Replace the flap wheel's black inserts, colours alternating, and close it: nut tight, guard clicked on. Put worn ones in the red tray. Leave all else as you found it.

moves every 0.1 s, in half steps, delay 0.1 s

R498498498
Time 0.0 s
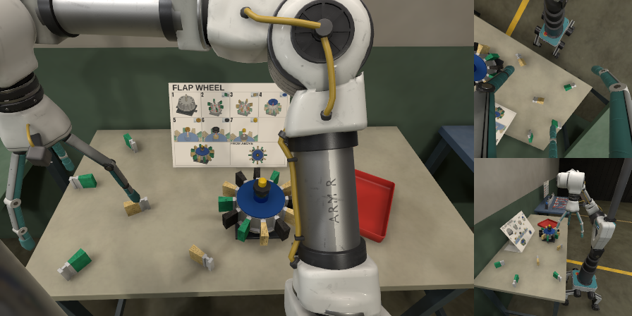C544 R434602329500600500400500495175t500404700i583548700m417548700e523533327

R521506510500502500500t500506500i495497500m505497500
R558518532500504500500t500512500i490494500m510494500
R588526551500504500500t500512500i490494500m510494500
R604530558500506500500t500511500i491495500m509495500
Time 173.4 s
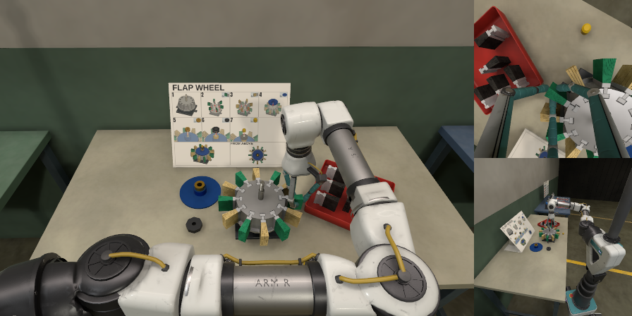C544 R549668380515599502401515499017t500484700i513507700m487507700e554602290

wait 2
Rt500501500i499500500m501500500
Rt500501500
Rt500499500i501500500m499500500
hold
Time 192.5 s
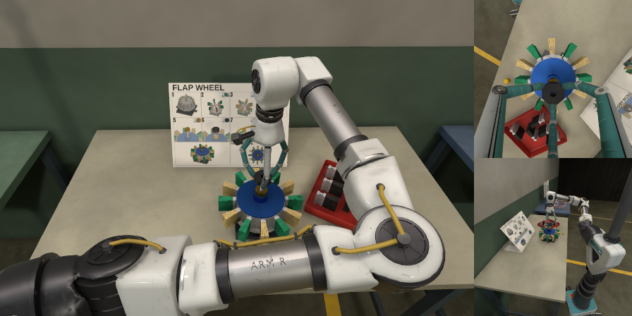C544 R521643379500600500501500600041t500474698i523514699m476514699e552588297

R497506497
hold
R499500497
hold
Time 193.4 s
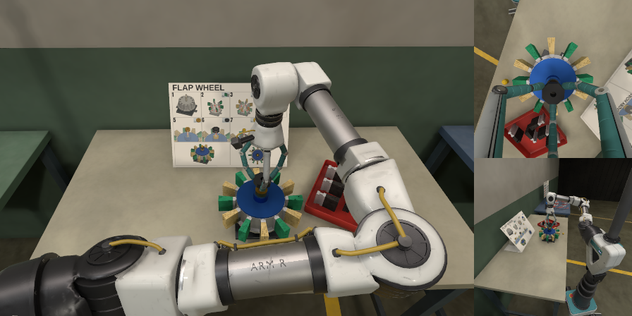C544 R521646379500600501501499600041t500474698i523514699m476514699e552588296

R499520497i474487491m528485490
R498516499
R499510497500508500500
R498504499500550500500
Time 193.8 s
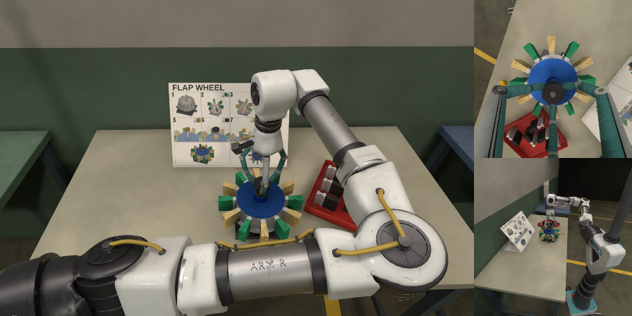C544 R521649379500600501501499600041t500474698i523514699m476514699e552588295

R496500499500596500500e498494506
R496498500500628500500i472488490m529484489
R497498501500638500500
R498498499500642500500
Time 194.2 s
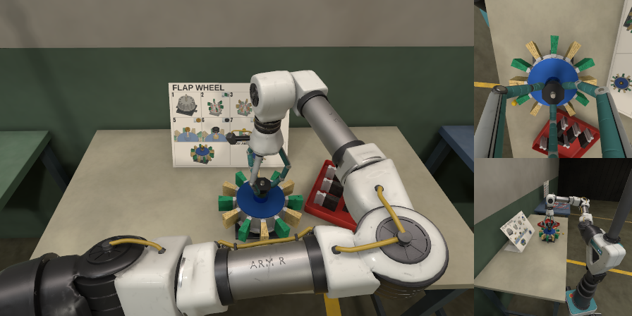C544 R521650379501600500556499583041t500474698i523514699m476514699e552587296

R498498499500642500500e494482504
R500498500500642500500
R500498500500642500500
R500498500500642500500
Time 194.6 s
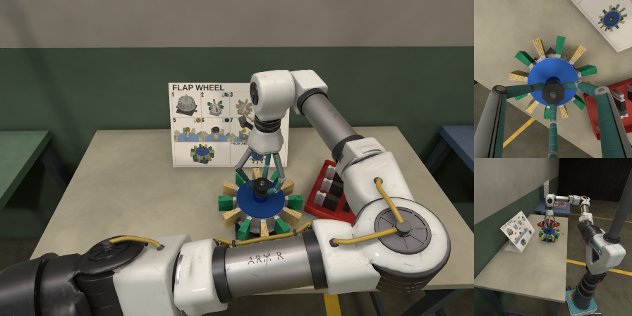C544 R521650379501600499598499520041t500474698i523514699m476515699e551583296

R500498500500642500500e493476497
R501498498501642498500
R501498498501642498500
R501498498500642500500
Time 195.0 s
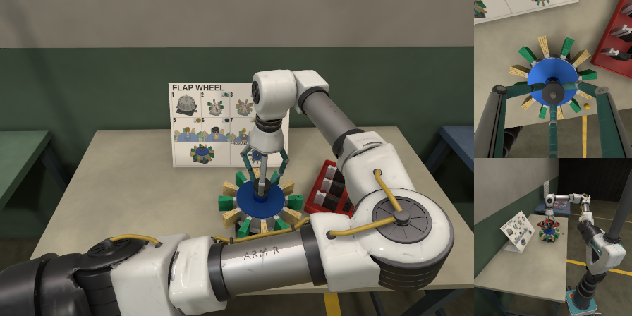C544 R521650379500600499570499428041t500474698i523514699m476514699e549578295

R501498496500642500500e490470494
R500498496500642500500
R500498496501642498500
R500498496501642498500
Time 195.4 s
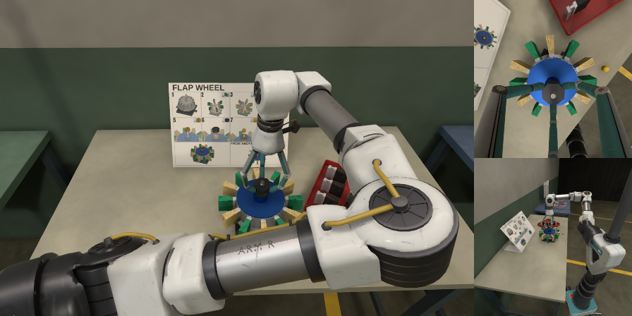C544 R521650379499600499499499400041t500474698i523514699m476515699e547572294

R498498495500642500500
R498498495500642500500e478458496
R498498495500642500500i471488490m530483488
R497498497500642500500
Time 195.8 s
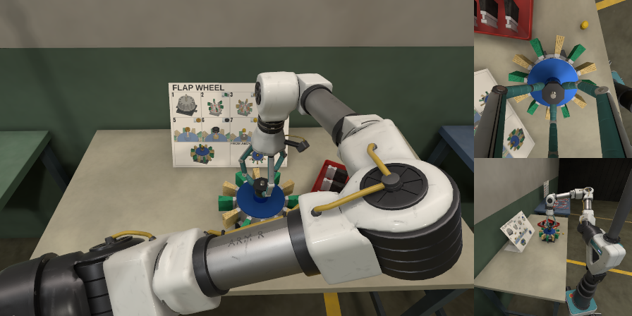C544 R521651379499600500422499437041t500474698i523514699m476514699e543563293

R497498497500642500500
R497498497500644500500t499518496i470488490
R495498496500642500500e459442512
R495498496501642498500e470460510
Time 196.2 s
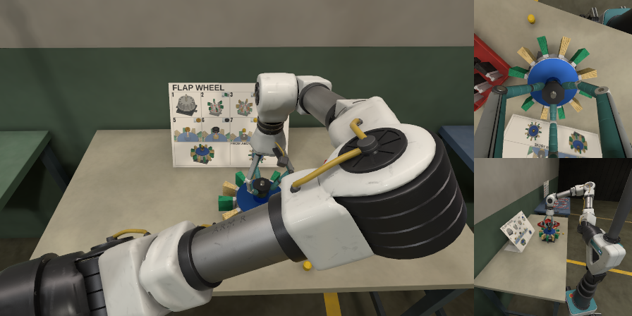C544 R521651379499600501405499532041t500474698i523514699m476514699e536552293

R496498499500634500500e478472511
R496498499500594500500t499517495i472489490m528484489
Rt499517496i473490491m528485490
hold
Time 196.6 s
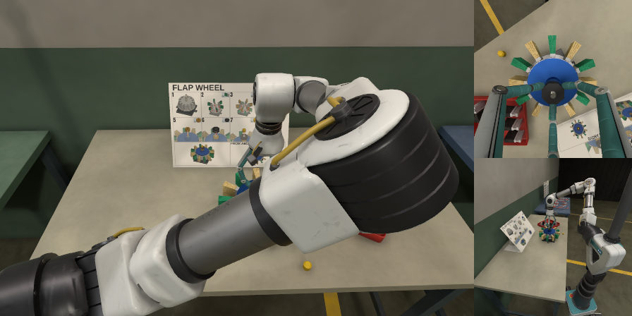C544 R521651379500600501450500586041t500473698i523514699m476514699e530544295

R499498497502502501500
Rt499516496i474490492m527486490
Rt499516496
Rt499512497i481493494m520489493
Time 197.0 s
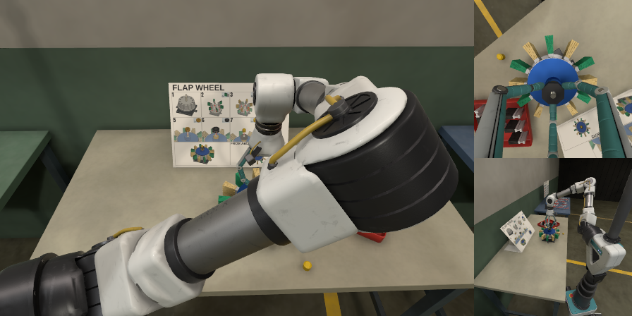C544 R521651379500600501452499588041t500473698i523514699m476514699e530544294

R498496499498496499500t500504499i493498498m507496498
R499496502497486501500t500499500i501500500m499500500
R499496502497446501500t500499500i501500500m499501500
R500496500500402500500t500499500i502501500m499501500
R501496498500372500500t500499500i502501500m499502500e551568490
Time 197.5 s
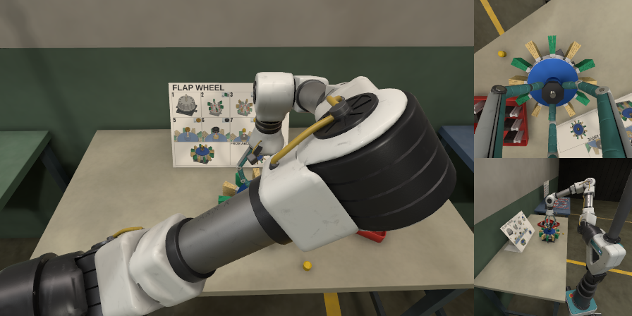C544 R521650379500600500447500585045t500471699i524515699m474514699e531545295

R498496499500362500500t500498500i502502500m498502500
R496498499500360500500
R499498497500360500500i502501500
R499498497500360500500
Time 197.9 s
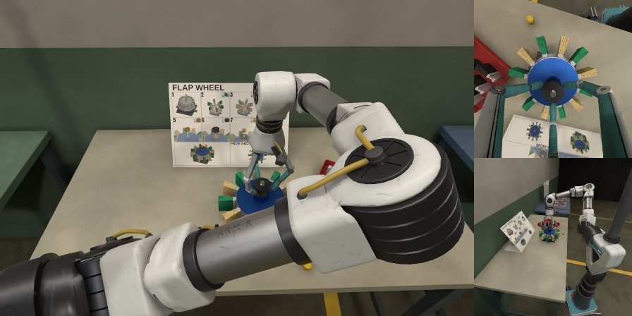C544 R521650379500600500401500513051t500469699i527517699m472516699e539557293

R499498497500360500500
R497498497500360500500t500499500i501500500m499500500
R499496497501360498500t500498501e526554504
R499496497501360498500m499500501
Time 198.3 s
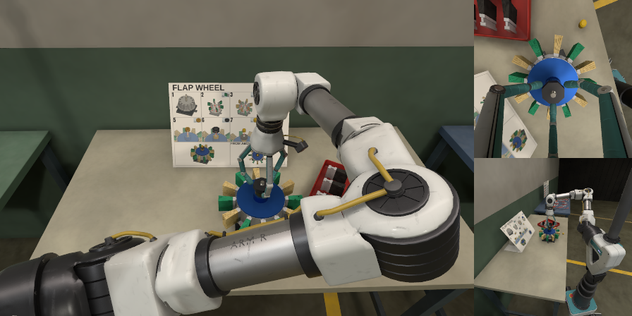C544 R521650379499600500427499432052t500468699i528517699m472516699e544566293

R496498499500360500500i501500501
R497498497500360500500
R499498497500360500500
R499496497500360500500e513540505
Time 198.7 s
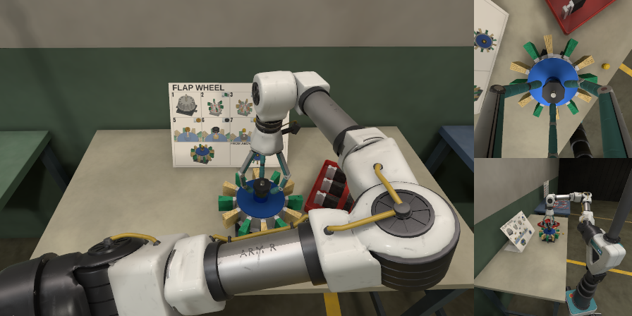C544 R521650379500600500506500400055t500466700i529517700m471517700e548574294

R499496497500360500500
R498498499500358500500
R497498497500358500500
R497498497500360500500
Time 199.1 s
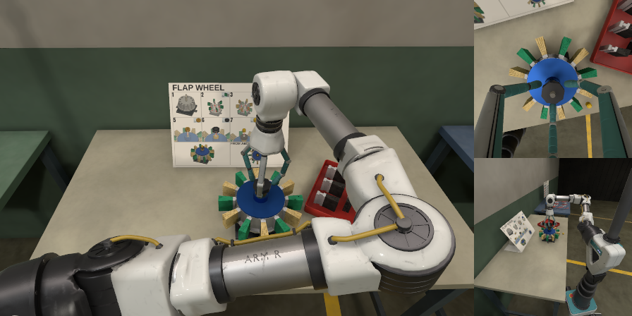C544 R521650379500600500581500441055t500466700i529517700m471517700e550580294

R499496497500360500500e509530504
R499496497500360500500
R499498497500360500500
R499498497500360500500
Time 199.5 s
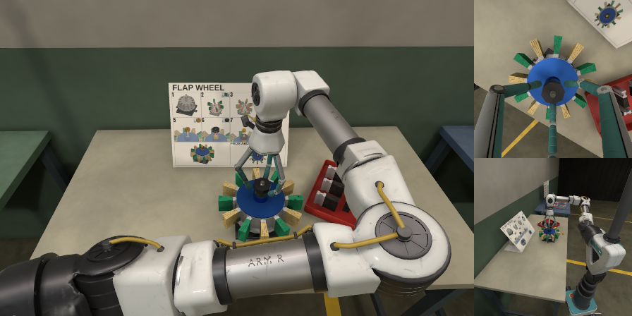C544 R521650379500600500597500525055t500466700i529517700m471517700e551585295

R496496499500360500500e506522502
R497496497500360500500
R499498497500366500500
R499498497500408500500
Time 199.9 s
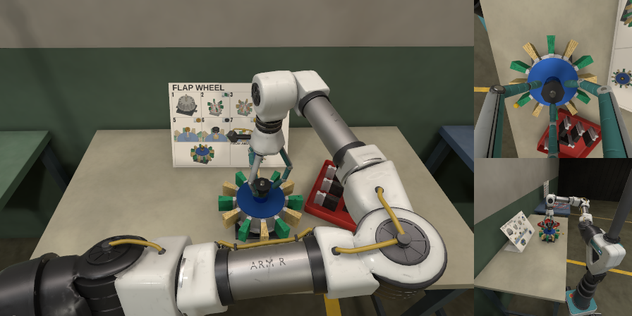C544 R521650379500600500553500585055t500466700i529517700m471517700e552588296

R499498497500454500500
hold
hold
hold
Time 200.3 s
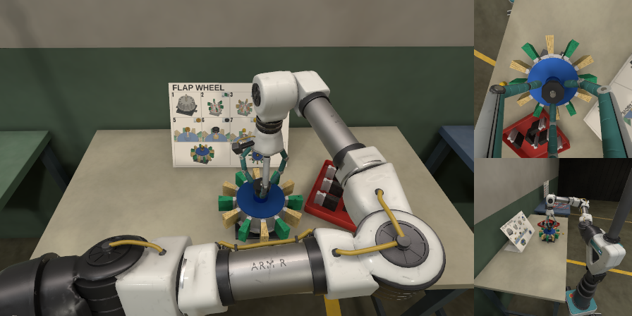C544 R521650379500600500503500600055t500466700i529517700m471517700e552589296

Rt500503500i497498500m503499500
Rt500505500i495497500m505497500
Rt500505500i495497500
Rt500502499i498499499m502499499
Rt500508498i490495497m509495497
Rt500516495i480489493m519489493
R498496499500508500500t500524493i471483489m528484490
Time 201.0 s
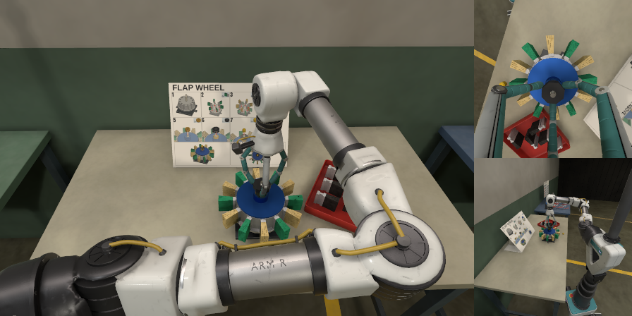C544 R521651379500600500503500600044t500471699i524514699m476514699e552589296

R498496499500550500500t500524493i470483489m529483489e500500500
R498496499500596500500i471484489
R499496497500628500500m527483490
R499496497500638500500t500522494i472486490m526484490e497484497
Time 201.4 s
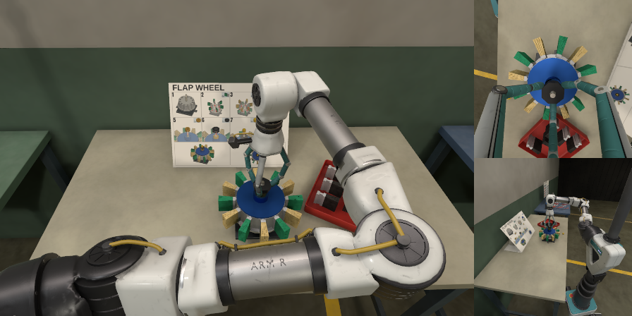C544 R521651379500600500530500595041t500472698i524512699m477514699e552589296

R499496497500640500500t500521494i472487490
R499496497500640500500
R499496497500642500500m525484491e494482498
R497494497501642498500
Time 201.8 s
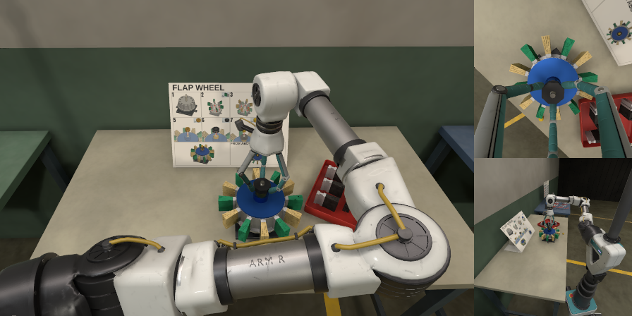C544 R521651379500600500596500529041t500472698i524513699m477514699e552585295

R499496497501642498500
R497496497500642500500i473487491
R497496497500642500500e493476497
R499496497500642500500
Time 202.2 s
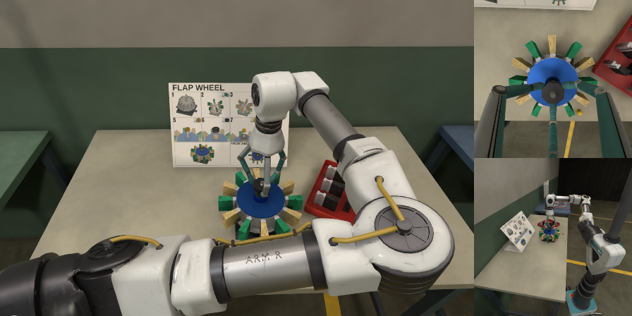C544 R521651379500600500588500453042t500473698i524513699m477514699e550581294

R497496497500642500500
R497494497500642500500
R497494497500640500500e491472496
R497496497500640500500
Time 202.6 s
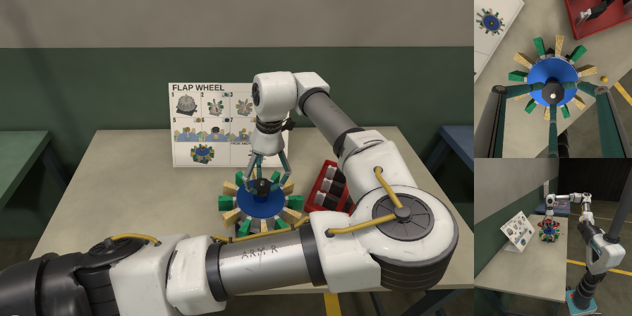C544 R521651379500600499509499400042t500473698i524513699m477514699e548575294

R497496497500642500500t500520495i472488491m524483491
R497494497501642498500
R497494497501642498500
R497494497501642498500
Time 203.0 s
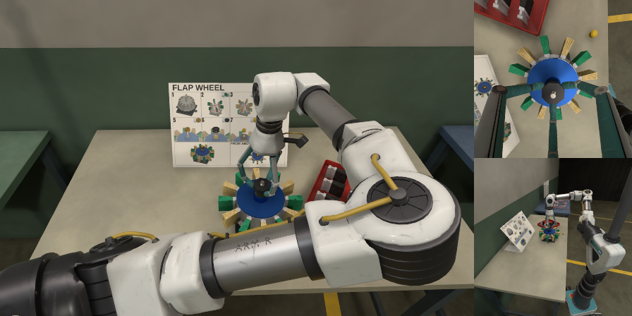C544 R521651379500600499429500430042t500472698i523513699m476513699e545568293

R496496499502642501500e478456502
R496496499502642501500t500519495i474488491m524484491
R496496499502640501500i474489491m524485491
R498496499500640500500t500519495
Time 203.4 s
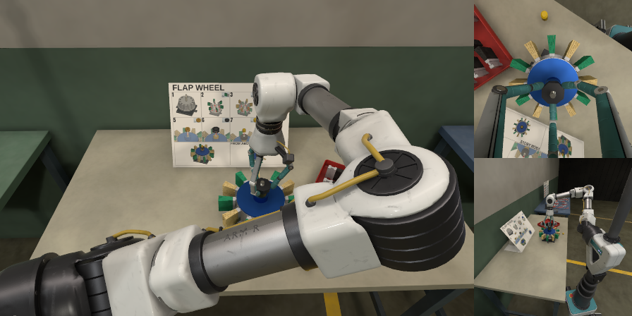C544 R521651379500600500401500511042t500472698i523513699m476513699e541559293

R498496499500642500500e461448512
R498494499500634500500
R498494499500592500500
R498494499500546500500
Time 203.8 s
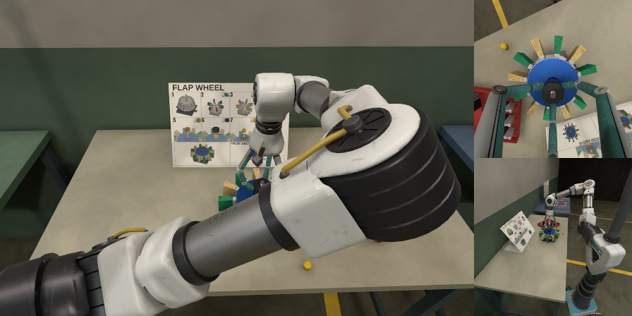C544 R521651379500600500442500582042t500472699i523513699m476513699e533548295

hold
hold
hold
R499494497500496500500t500514496i480492494m518489494
R499494497500484500500t500505499i493497498m506496498
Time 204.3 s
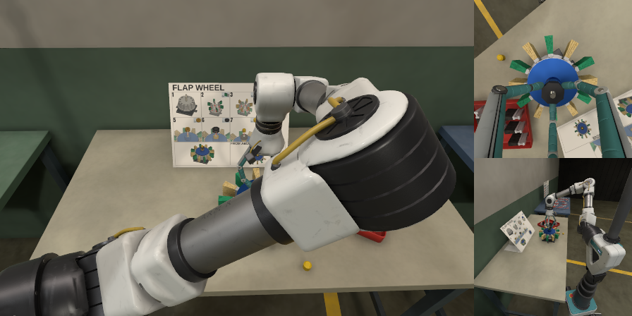C544 R521651379500600500453500588042t500472699i523513699m476513699e531545295

R499494497500444500500t500499500i501500500m499500500
R499494497502402501500t500499500i502500500m499501500
R499496497502374501500t500499500i502501500e550566492
R499498497500364500500t500499500i502501500m499502500
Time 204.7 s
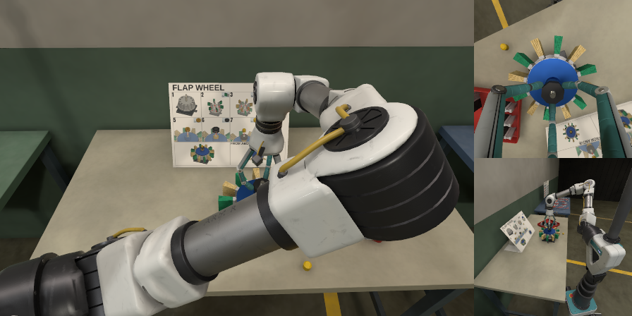C544 R521651379500600500436500577045t500470699i524514699m474513699e534549294

R499498497501362498500t500497500i502501500m499502500
R499498497501362498500t500499500
R497498497501360498500t500499500i502501500m498501500
R499498497500360500500t500499500i502501500e530560505
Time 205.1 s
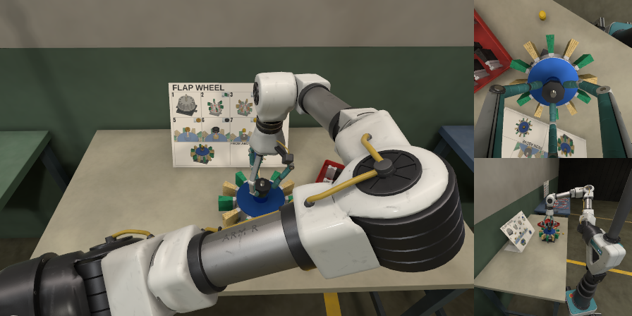C544 R521651379500600500400500493050t500468699i527516699m473515699e541560293

R498498499500362500500i502501500m499501500
R499498497500362500500
R499496497501362498500
R497496497501362498500
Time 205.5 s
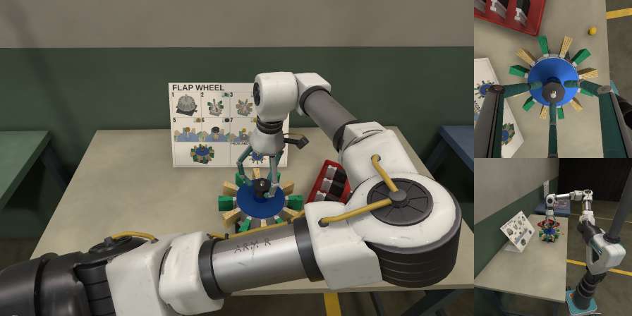C544 R521651379499600500433500426053t500467699i529517699m471516699e546569293

R497498497500362500500t500499501m499501501e517544507
R497498497500360500500
R499498497500360500500
R499496497500362500500
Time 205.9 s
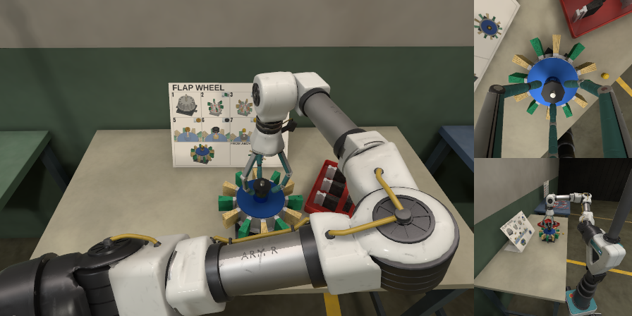C544 R521651379499600500524500403055t500466700i529517699m470517700e549576294

R499496497500362500500
R498498499500362500500e510534506
R498498499500360500500
R499498497500360500500
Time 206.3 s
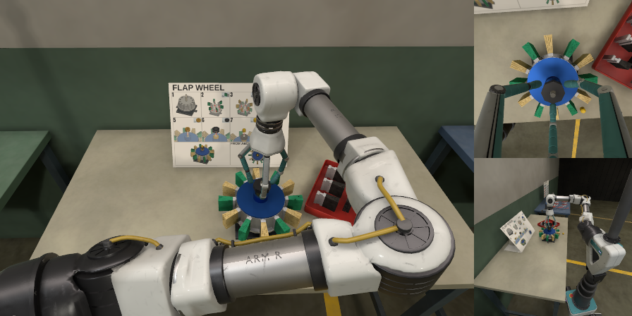C544 R521651379500600500584500446055t500466700i529517699m470517700e550581295

R497496497500362500500
R497496497500362500500e507526503
R497496497500362500500
R499498497500360500500
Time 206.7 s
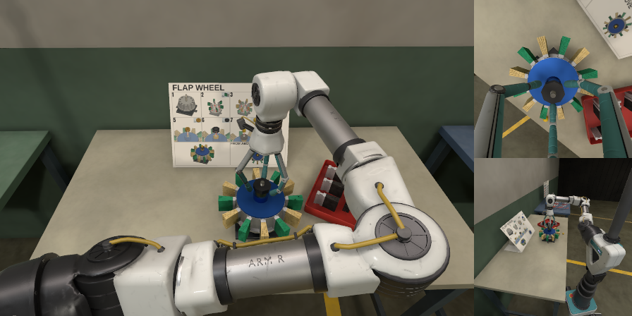C544 R521651379500600500592500540055t500466700i529517699m470517700e552586295

R499498497500360500500
R499498497500370500500e504518501
R498496499500410500500
R499496497500456500500
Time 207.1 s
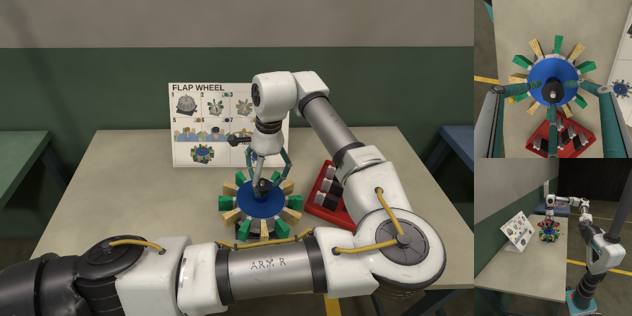C544 R521651379500600500530500596055t500466700i529517699m470517700e552589296

hold
R497498497
hold
R499498497500500500500t500503500i498499501m503498500
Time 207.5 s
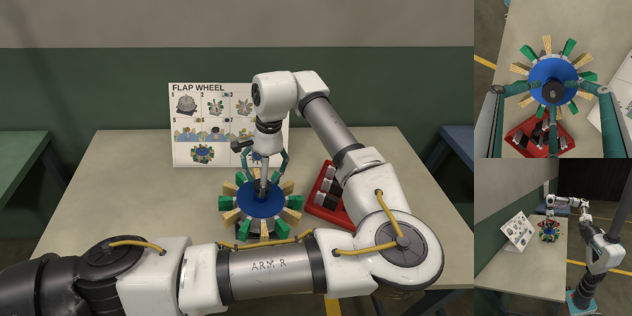C544 R521651379500600500511500599055t500466700i529517699m470517700e552590296

Rt500506500i496498501m505497500
R499496497i496498500
Rt500501499i498499499m502499499
Rt500507498i491494497m509495497
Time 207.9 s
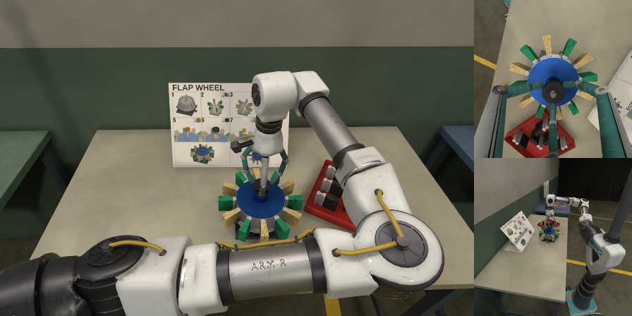C544 R521651379500600500510500599047t500470699i526515699m475515699e552590296

Rt500516496i481489494m519489494
Rt500524493i472484490m528484490
Rt500526492i468482488m531482488
R499496497500508500500t500524493i471484489m529483489
R499496497500548500500t500522494i473485490m527484490
R499496497500594500500t500520494i474486491m526485491
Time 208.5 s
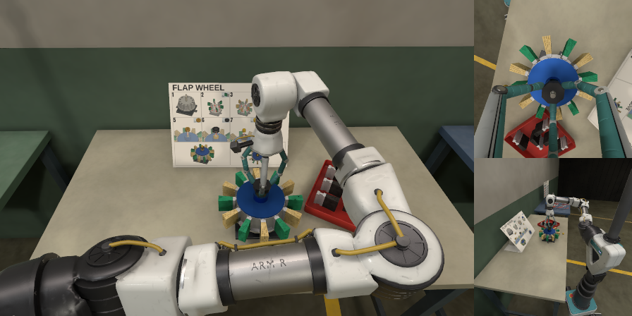C544 R521651379500600500512500599041t500473699i523513699m477514699e552590296

R499496497500626500500t500519494i475488491m524485491e498488495
R499496497501636498500t500519495m523485492
R498496499501638498500t500518495m523484492
R499496497500640500500t500519495
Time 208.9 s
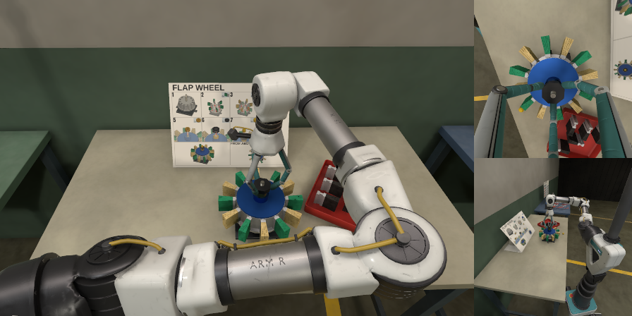C544 R521651379500600500571500570042t500473698i524513699m477514699e552588296

R499496497500640500500e496482494
R499496497500640500500
R499496497501640498500
R499496497501640498500t500518495i475489491e495478496
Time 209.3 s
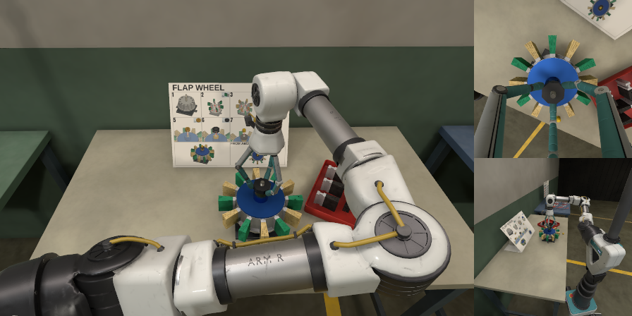C544 R521651379500600500600500491042t500473698i523513699m477514699e551584295

R497496497500640500500
R499496497502640501500
R497496497500640500500
R498496495500640500500e489472496
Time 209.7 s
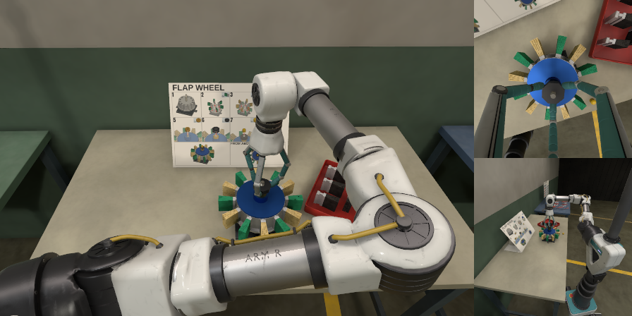C544 R521651379500600500557500418042t500473698i523514699m476514699e550579294

R497496497500640500500
R497496497501640498500
R497496497501640498500m525484490
R497496497500640500500e486464499
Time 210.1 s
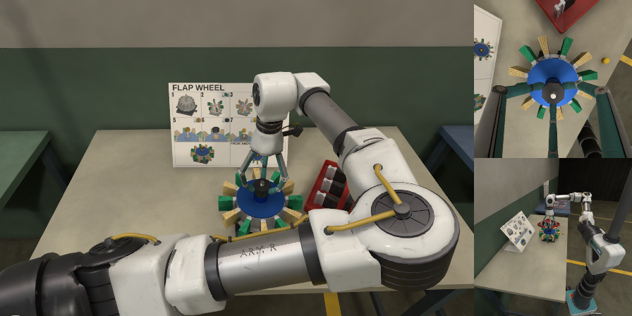C544 R521651379500600500473500404042t500473698i523514699m476514699e547572294

R497496497500640500500
R497496497500640500500t500519495i474488491m524484491
R496496499500640500500
R496496499501640498500e475454503
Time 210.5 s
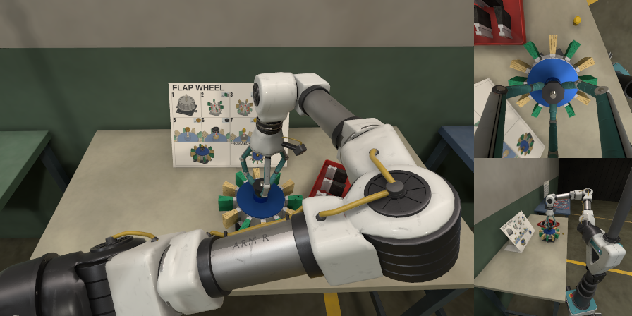C544 R521651379500600499409500459042t500473698i523513699m477514699e544564293

R496496499501638498500
R496496499500638500500
R498496499502640501500
R498496499502632501500i474489491
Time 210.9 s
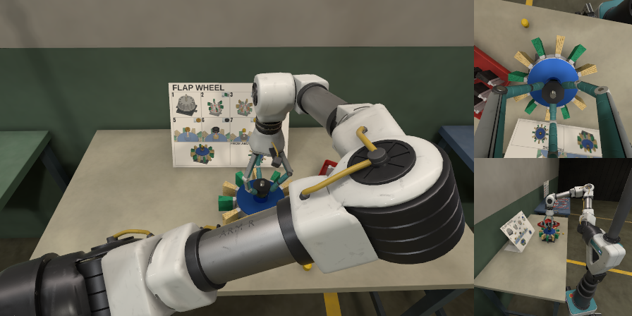C544 R521651379500600500410500543042t500472699i523513699m477513699e538555294

R498496499500592500500
R498496499500546500500
hold
hold
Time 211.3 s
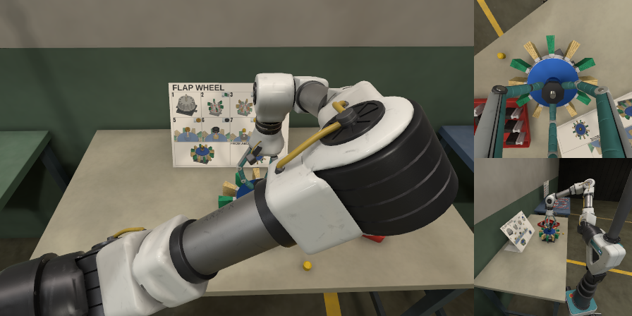C544 R521651379500600500451500587042t500472699i523513699m476513699e532546295

hold
R499496497500496500500t500514497i480492494m519488494
R499496497500484500500t500505499i493497498m506496498e515520500
R499496497500444500500t500499500i501500500m499500500
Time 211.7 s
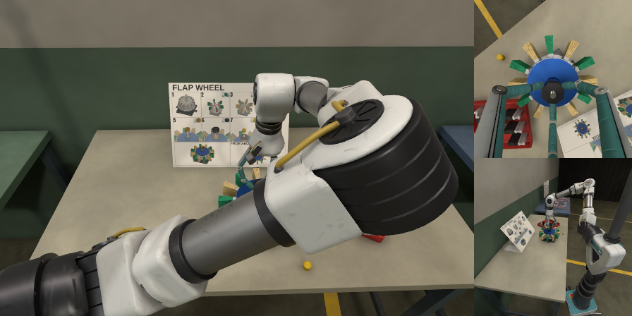C544 R521651379500600500452500588042t500472699i523514699m476513699e531546295

R498498499500402500500t500499500i502500500m499501500
R498498499500374500500t500499500i502500500
R498498499500364500500t500499500i502501500m499502500
R499498497500362500500t500498500i502501500m498502500
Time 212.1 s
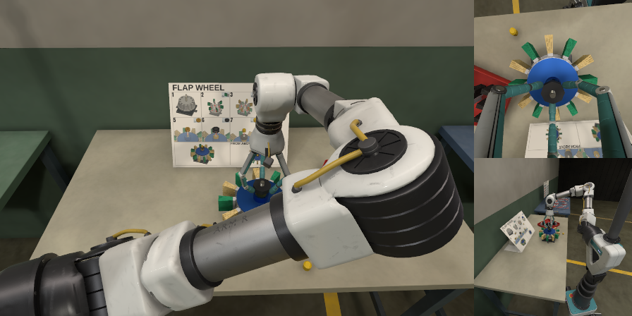C544 R521651379500600500416500554046t500470699i525514699m474514699e537553294

R500498496500362500500i502501500e538564498
R499498497500362500500m499501500
R499496497500360500500i502501500m499501500
R499496497500360500500t500499500
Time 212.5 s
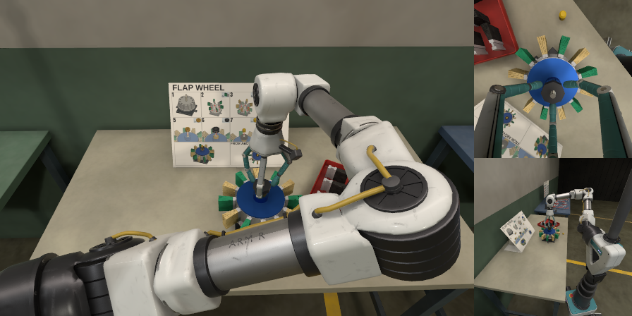C544 R521651379500600500404499471051t500468699i527516699m472516699e543564293

R497496497500362500500
R497498497500362500500t500499500
R499498497501362498500e519546506
R498498499500362500500t500499500
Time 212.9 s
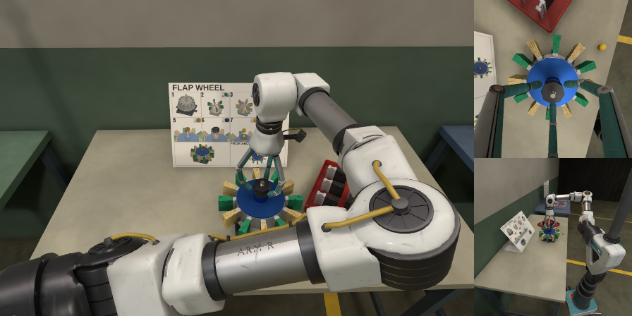C544 R521651379500600500470500404053t500467699i529516699m471516699e547571293

R498498499500362500500
R496498499500362500500
R497496497500362500500
R497496497500360500500e510534502
